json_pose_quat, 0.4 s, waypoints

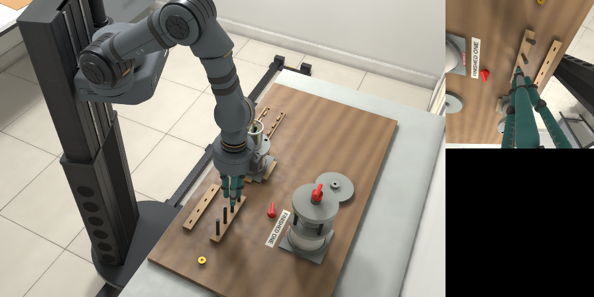R 406 -257 103, 0 0 -100, -77 -64 0, 21. Base. Camera 482 -1013 1070, -9 69 -72, 99 13 0
{"arm": {"position": [0.406, -0.257, 0.103], "rotation": [0.001, -0.905, 0.425, 0.001], "gripper": 0.021}, "base": [0.000, 0.000, 0.000]}

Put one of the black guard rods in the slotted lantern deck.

{"arm": {"position": [0.406, -0.258, 0.093]}}
